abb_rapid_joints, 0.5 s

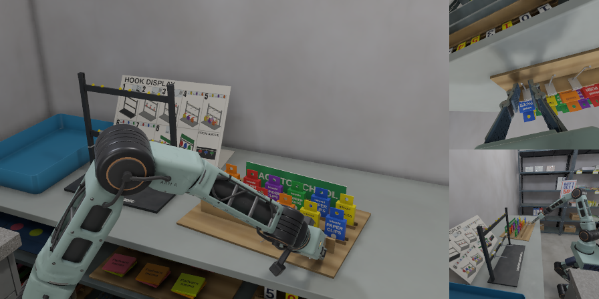R joints 63 25 16 105 58 30 -94, 531 -377 38, 71 -5 -70, 7 100 0, 24. Torso joints 191. Base. Camera -437 -622 780, 81 41 -43, 45 -89 -1
MoveAbsJ [62.9,25.2,15.6,105.0,58.3,29.7,-93.8], vmax, fine, tool0;
g_MoveTo 24.0;
Set_torso [191.3];
Set_base [0.0,0.0,0.0];

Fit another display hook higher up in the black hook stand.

MoveAbsJ [62.8,25.3,15.4,104.7,58.0,30.1,-93.3], vmax, fine, tool0;
g_MoveTo 0.0;
Set_base [0.0,-0.2,0.0];
